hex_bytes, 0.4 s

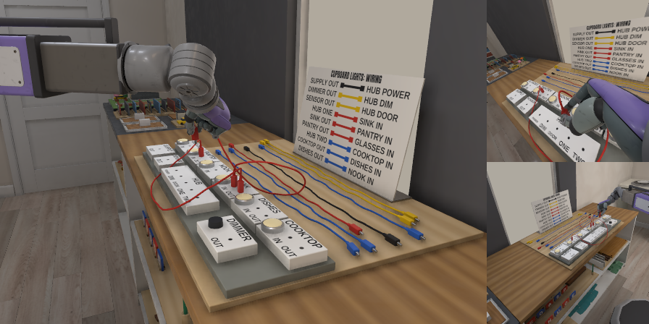R -106 178 803, -51 69 51, 75 7 66, 0, tips 13 41 121, 16 62 122, 7 33 70, -8 29 64, -17 31 56. Base. Camera 1212, 0 30 95, 100 1 0

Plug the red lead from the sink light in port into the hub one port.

545838AD881887A7EEFFF800800800800800800800800800800800800800800800800800800
